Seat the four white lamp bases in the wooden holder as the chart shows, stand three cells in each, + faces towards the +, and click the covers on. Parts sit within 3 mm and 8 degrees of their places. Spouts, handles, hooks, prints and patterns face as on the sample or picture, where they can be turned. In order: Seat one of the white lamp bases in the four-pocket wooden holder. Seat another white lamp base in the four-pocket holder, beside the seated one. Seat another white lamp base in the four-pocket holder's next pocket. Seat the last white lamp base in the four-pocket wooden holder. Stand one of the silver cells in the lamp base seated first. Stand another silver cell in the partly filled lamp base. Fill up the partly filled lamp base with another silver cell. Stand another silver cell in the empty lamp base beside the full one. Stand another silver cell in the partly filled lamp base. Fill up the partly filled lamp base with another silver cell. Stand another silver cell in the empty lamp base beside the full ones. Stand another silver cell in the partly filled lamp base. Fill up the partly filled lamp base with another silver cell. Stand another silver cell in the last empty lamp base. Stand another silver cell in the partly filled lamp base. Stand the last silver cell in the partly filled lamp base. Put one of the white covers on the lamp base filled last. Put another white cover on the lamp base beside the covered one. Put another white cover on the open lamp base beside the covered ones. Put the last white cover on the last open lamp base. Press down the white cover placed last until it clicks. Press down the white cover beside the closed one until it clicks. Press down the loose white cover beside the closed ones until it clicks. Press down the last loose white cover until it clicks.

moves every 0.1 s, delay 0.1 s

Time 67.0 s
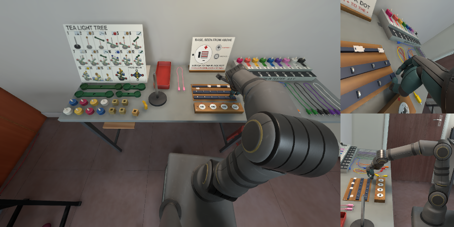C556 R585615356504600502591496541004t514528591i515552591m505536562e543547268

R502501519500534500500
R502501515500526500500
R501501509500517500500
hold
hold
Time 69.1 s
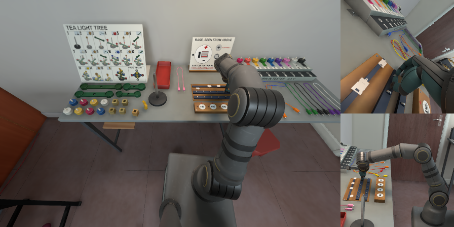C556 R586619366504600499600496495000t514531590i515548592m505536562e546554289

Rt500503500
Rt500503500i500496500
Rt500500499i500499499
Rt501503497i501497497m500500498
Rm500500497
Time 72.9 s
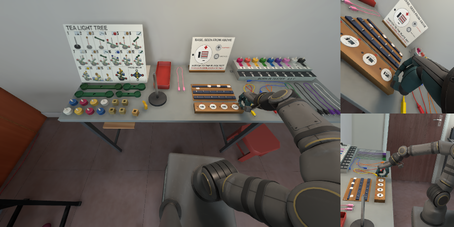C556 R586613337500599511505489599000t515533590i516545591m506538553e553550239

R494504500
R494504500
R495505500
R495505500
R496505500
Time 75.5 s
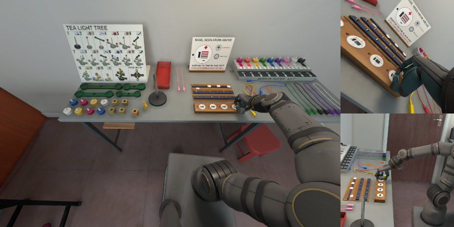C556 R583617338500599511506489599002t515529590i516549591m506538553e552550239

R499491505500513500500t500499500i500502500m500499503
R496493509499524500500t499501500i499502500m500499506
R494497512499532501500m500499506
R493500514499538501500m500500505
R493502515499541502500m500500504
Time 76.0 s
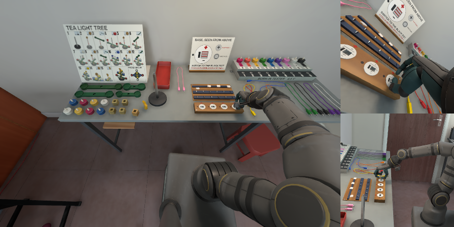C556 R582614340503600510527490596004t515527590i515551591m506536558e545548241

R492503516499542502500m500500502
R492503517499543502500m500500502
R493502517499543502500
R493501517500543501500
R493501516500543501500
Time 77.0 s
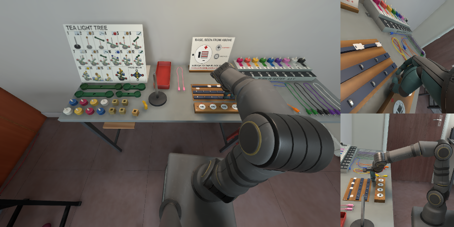C556 R577615351504600501599496516004t514527590i515551592m506536563e543547269

hold
R499500502500507500500
R500500501
hold
hold
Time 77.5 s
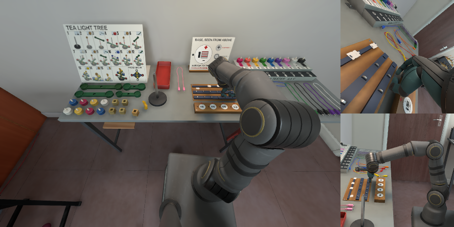C556 R576615353504600500600496495004t514527590i515551592m506536563e547549276

hold
R500502503
R500505505
R500508507
R501509506
R501509504
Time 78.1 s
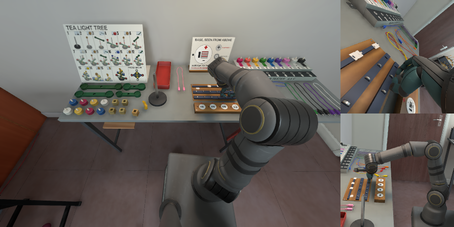C556 R576617355504600500600496495004t514527590i515551592m506536563e548549278

R501507503
hold
hold
R500501500
Rt500502500i500497500
Rt500505500i500495500
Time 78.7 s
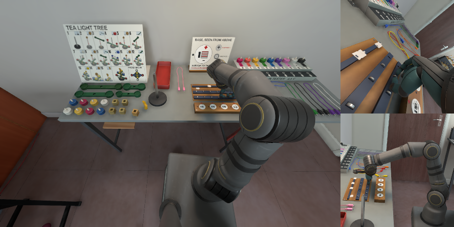C556 R576619355504600500600496495004t514527590i515551592m506536563e549550279

hold
Ri500495500
Rt500503500i500495500
Rt500503500
Rt500500499i500499499
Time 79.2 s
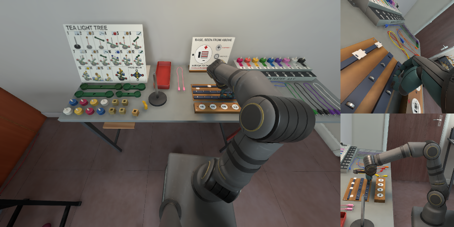C556 R576619355504600500600496495000t514532591i516545592m506536563e549550279

Rt501502497i501497497m500500498
Rt501503497m500500497
Rt501504498i501496498
Rm500500497
Rm500500497
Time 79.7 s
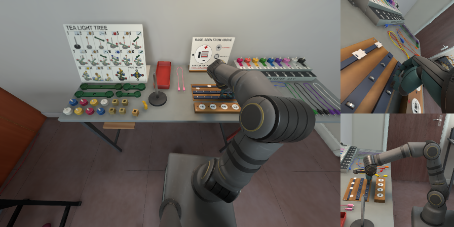C556 R576619355504600500600496495000t515532589i516544591m506536560e549550279

hold
Rm500500497
hold
hold
R500497500m500500498
R500492500
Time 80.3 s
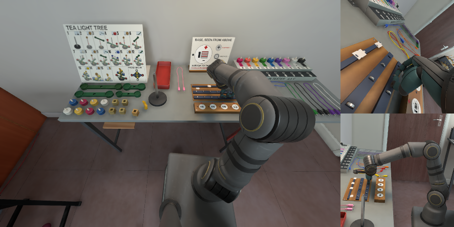C556 R576619355504600500600496495000t515533590i516544591m506536555e549550279

R501484499499497501500
R503478497499492501500m500501499
R506479492498481502500
R509485487497470504500
R511492484496462505500
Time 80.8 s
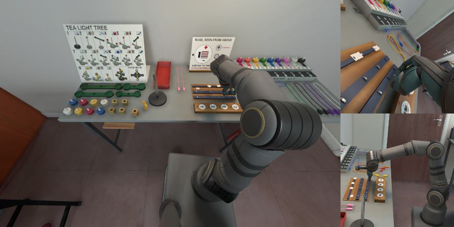C556 R577613354502600499600498507000t515533590i516544591m506537553e547549275

R512496483496458505500
R512499482496457505500
R512499482496456504500
R513500482496456504500
R513499483496456504500
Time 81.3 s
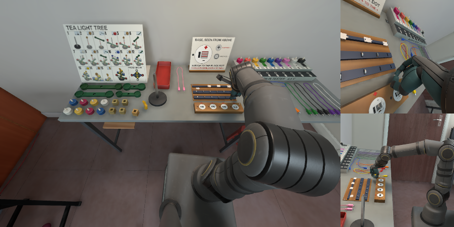C556 R581612347497600492580507559000t515533590i516544591m506537553e539546261

R513499483496456505500
R512500483496456505500
R512500483496457505500
R511500484496459505500
R509500487497466504500
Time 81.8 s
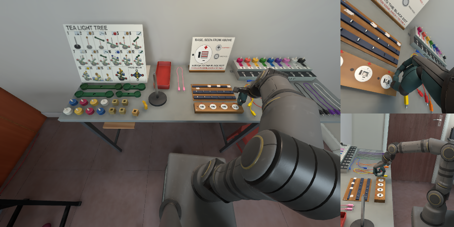C556 R585612339497599485534515593000t515533590i516544591m506537553e539546257

R506500491498474503500
R504500495
hold
hold
hold
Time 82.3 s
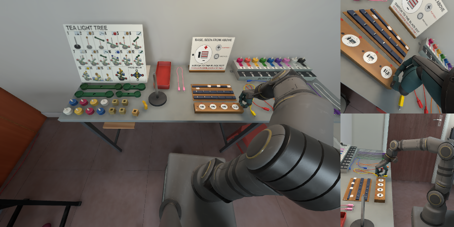C556 R587612336499598482507518598000t515533590i516544591m506537553e542546259

R500500500
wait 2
R498501500
R496503500
R495504501
R494505501
R494505501
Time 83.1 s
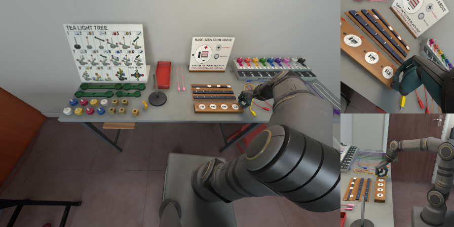C556 R586613336499598482506518598000t515533590i516544591m506537553e542546258

R494505500
R494505500
R495505500
R496505501
R498504501
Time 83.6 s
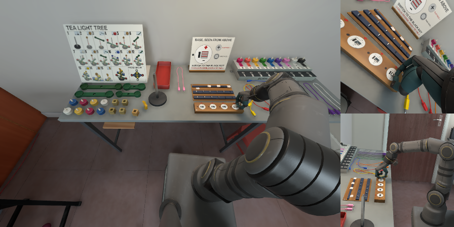C556 R584615336499598482506518598000t515533590i516544591m506537553e541546257

R499503502
hold
R500502502
R500501503
R500501503503500500500
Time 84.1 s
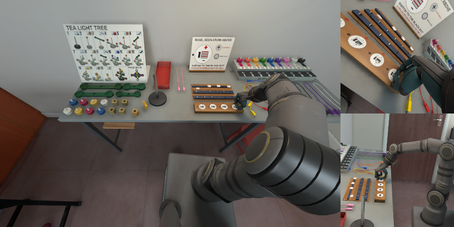C556 R583616336499598482506518598000t515533590i516544591m506537553e541546258

R500501502507500499500
R501501500512500499500
R500502499514500499500
R501502498512500499500
R501502499508500499500
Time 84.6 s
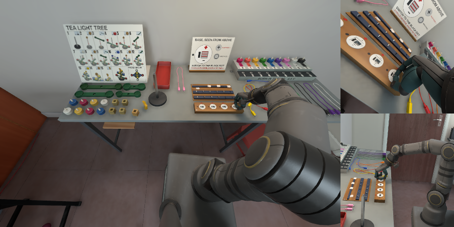C556 R583617337500600492506508599000t515533590i516544591m506537553e540546255

hold
hold
R500501500
hold
hold
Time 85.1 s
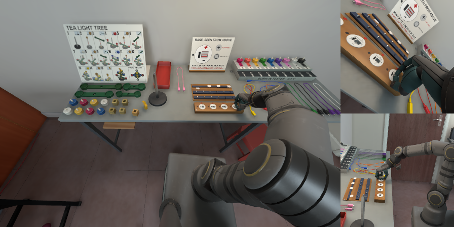C556 R584617337501600499506501600000t515532590i516544591m506537553e539546253

hold
Rt500502499i500497498
Rt500501500i500499500
Rt500499500i500501500
Rt500499500i500502500
Rt500498500i500503500
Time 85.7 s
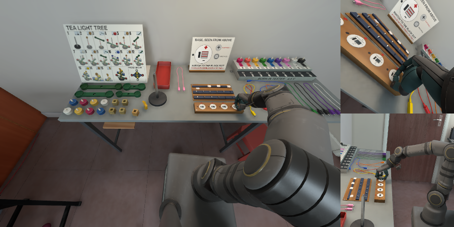C556 R583617337501600499506501600000t515532590i516544591m506537553e539546253

Rt500497500i500503500
Rt500497500i500503500
Rt500497500i500503501
R500500501
R500498501
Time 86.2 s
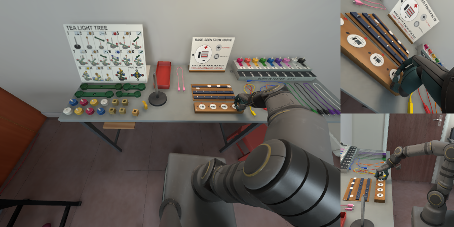C556 R583617337501600499506501600001t515529589i516547590m506537553e539546253

R500495501499499501500
R500492502497499501500t500501500i499502501
R500491501494500501500i499503501m500500501
R500493495t500501501m500499505
R500497490i500501500m500499506
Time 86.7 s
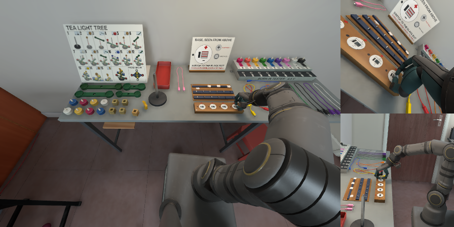C556 R583615337500600496506504600003t515528589i516550592m506537553e539546253

R500501491m500499506
R500504494m499500504
R501506498m499500503
R501507500
R500507500
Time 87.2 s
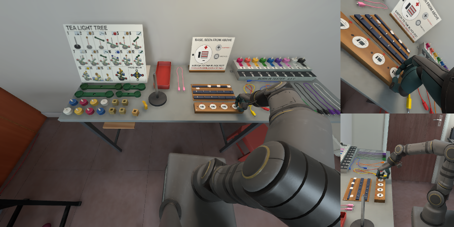C556 R583615334499600494506507600002t515529590i516551592m505536561e538546252

R500506500
R500504500
Ri499500500
hold
hold
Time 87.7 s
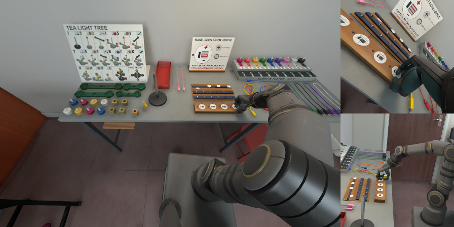C556 R583617334499600494506506600002t515529590i516550591m505536562e538546252

hold
R501499501
R500497501t500499500i499502501
R499493505500506499500
R498491509500513499500i499502501
R497492515501523498500i500501500
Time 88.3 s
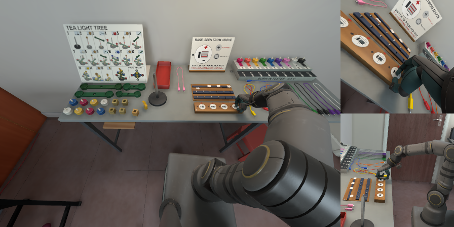C556 R583616335500600493509507599003t515528590i515552592m505536562e538546252

R495496521501532498500i500499500
R494499525502538498500
R493500528503541497500i500499500
R493501528503542497500
R492501528503542498500
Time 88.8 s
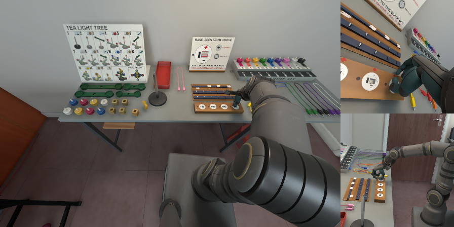C556 R581615343500600494551505586004t515528590i515551592m505536562e535546254

R493501529503543498500
R493501529503543497500
R494500529504543496500
R494499529504543496500
R494499528504542496500
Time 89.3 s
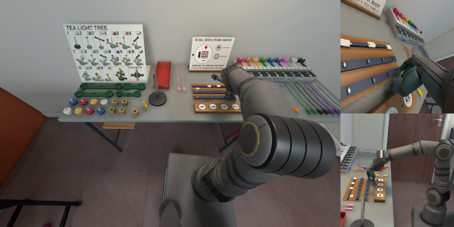C556 R578615354500600496590501544004t515528590i515551592m505536562e541546265

R495500526503540496500
R496501521502533497500
R497501515502525498500
R498501509
R499500504501507499500
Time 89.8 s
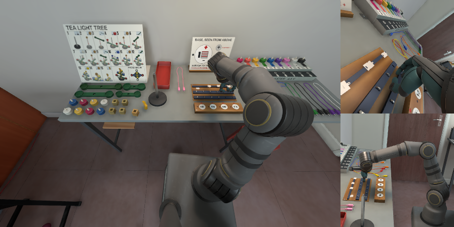C556 R576615363503600499600497499004t515528590i515551592m505536562e554552283

hold
hold
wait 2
R500503503
R501505506
R501508507
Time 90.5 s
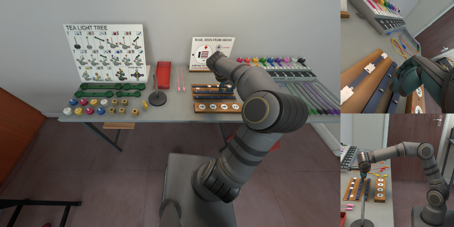C556 R576616364504600500600496495004t515528590i515551592m505536562e554554286

R501509506
R501508504
R500507503
R500505502
R500503501
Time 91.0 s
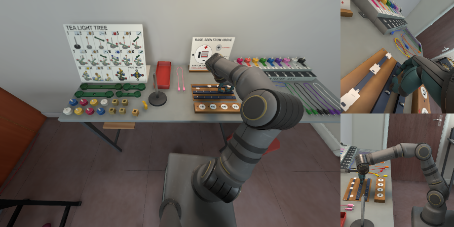C556 R576619366504600500600496495004t515528590i515551592m505536562e555555288

hold
Rt500502500i500497500
Rt500504500i501495500
Rt500504500
Rt500504500i501495500
Ri500495500
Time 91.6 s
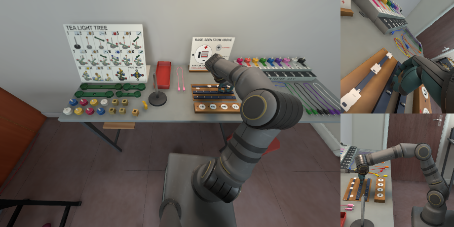C556 R576619366504600500600496495000t515531590i516547592m505536562e556555288

Rt500503500
Rt500500499i500499499
Rt501503498i501498498m500501498
Rt501503497i501497497m501500497
Rt501504498i501496498
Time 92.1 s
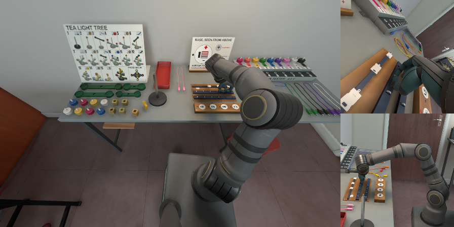C556 R576619366504600500600496495000t515532590i516545591m505537561e556555288

Rm500500497
hold
Rm500500497
hold
hold
R500496500m500500498
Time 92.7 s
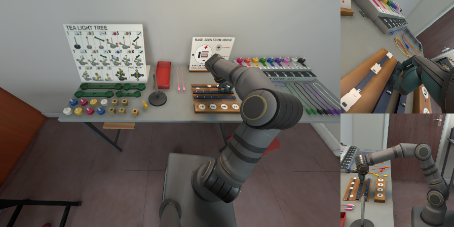C556 R576619366504600500600496495000t515533590i517544591m505536556e556555288

R500492500
R500485497500496500500
R500481494500490500500m500501498
R499483487500480500500
R499488481500470499500
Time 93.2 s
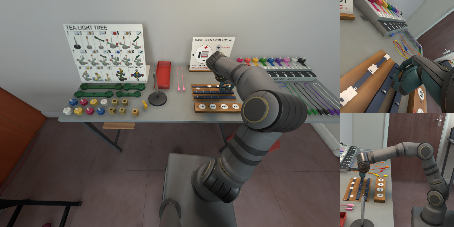C556 R576615365504600500600496501000t515533590i517544591m505537553e555554286

R498494476501463499500
R497498474501459499500
R497500473501458499500
R498500473501457499500
R499499473502457499500
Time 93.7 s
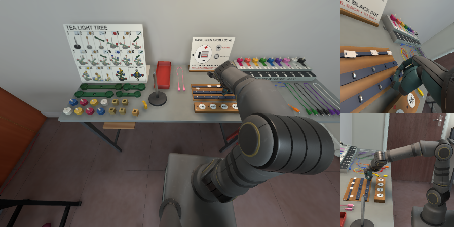C556 R574613355504600502586496550000t515533590i517544591m505537553e541546266

R499498474503457498500
R499497475503457498500
R499498475503457498500
R499499476502458499500
R499500477501460499500
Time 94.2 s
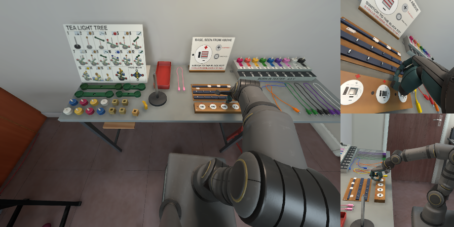C556 R574613345503600507544492589000t515533590i517544591m505537553e532547249

R500501481501467499500
R500501486501475499500
R500500492
hold
R500500499499497500500
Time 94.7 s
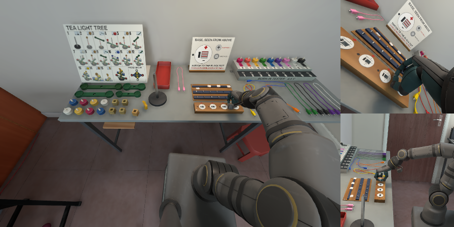C556 R573613339501600510509490599000t515533590i517544591m505537553e540548241

hold
hold
R501500500500500500500
hold
hold
hold
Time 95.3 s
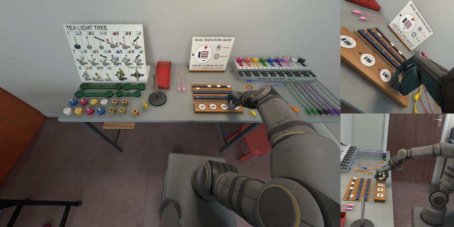C556 R573613338501600509507491599000t515533590i517544591m505537553e540548240

R498502501
R496503500500499500500
R495504500
R494504500
R494504500500499500500
R494505500
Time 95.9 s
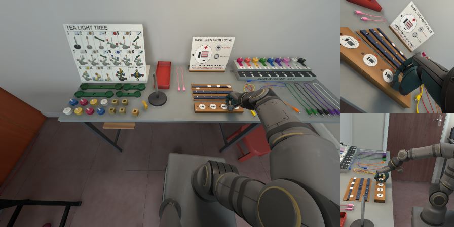C556 R572614338501600509506491599000t515533590i517544591m505537553e540549240

R495505500500499500500
R496505500
R498504501
R499504502
R500503502
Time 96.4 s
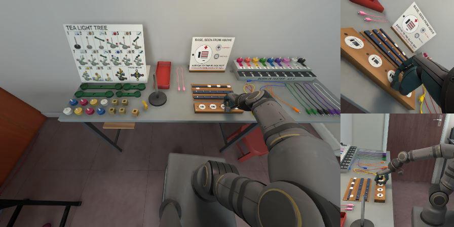C556 R570616338501600509505491599000t515533590i517544591m505537553e540549239

R500503502
hold
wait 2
Rt500502499i500497499
Rt500501500i500499500
Rt500499500i500501500
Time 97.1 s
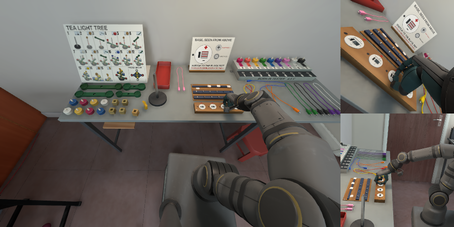C556 R569617339501600509505491599000t515533590i517544591m505537553e541548240

Rt500498500i500502500
Rt500497500i500503500
Rt500497500i500503500
Rt500497500i500503500
Rt500497501
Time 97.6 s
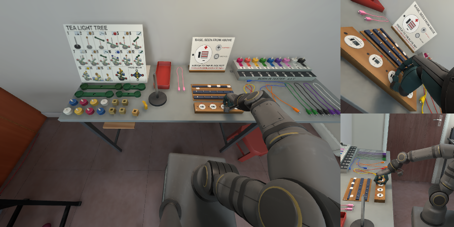C556 R569617339501600509505491599000t515531589i517547591m505537553e541548240

R501500501
R501497500i500501501
R500495501500502501500t500496501
R500492503501507501500t500496501
R499491506501515502500t500499501i499502500m500499503
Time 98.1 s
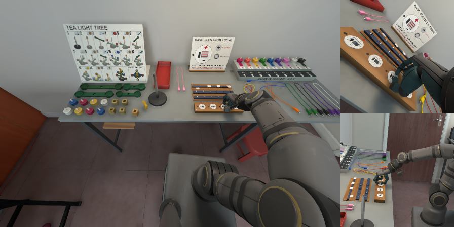C556 R570616339501600509506491599003t515528590i517549591m505537553e540548240

R499494509502525503500t500501500m500499506
R498497511502534504500m500499506
R497500512503539504500t500501500i499501500m500500505
R497501513503541505500m500500504
R497502514503542505500e455505528
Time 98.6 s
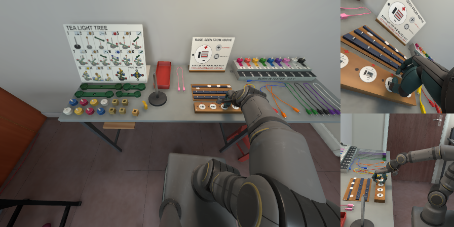C556 R569614342500599511538490592004t515527590i515551591m505536559e532549243

R497503514503543505500
R497504514503543505500
R497504514503543505500m500501501
R497503514503543505500
R497503514503542505500
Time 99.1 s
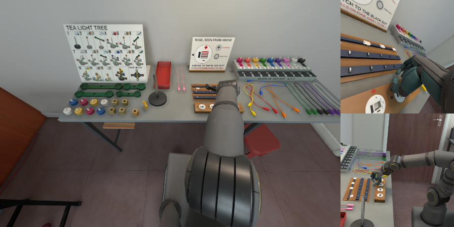C556 R568615347501599515582491556004t515528590i515552592m505536562e516551254

R497503513502541505500
R497503512502538504500
R498503510502531503500
R498502507501522502500
R499501504501512502500
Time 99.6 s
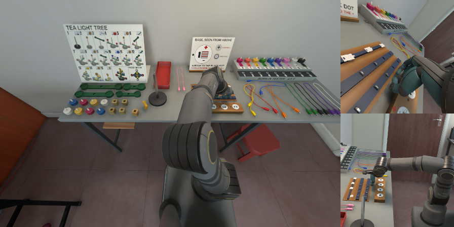C556 R567615352504599517600495505004t515528590i515552592m505537562e508556269

hold
hold
hold
R501502503
R501505506
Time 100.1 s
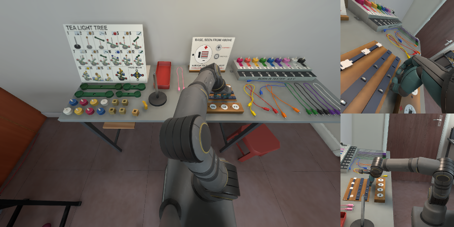C556 R566616353504598517600497495004t515528590i515552592m505537562e507557273

R501507508
R501509508
R501508506
R501507504500500500500
R501505502
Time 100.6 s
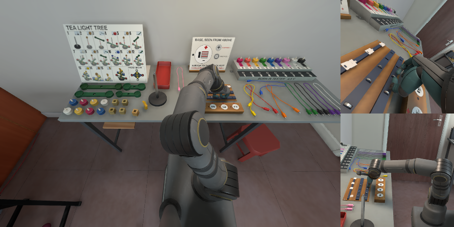C556 R566619355504598517600497495004t515528590i515552592m505537562e507558276

hold
hold
Rt500502500i500497500
Rt500504500i501495500
hold
Rt500503500i501495500
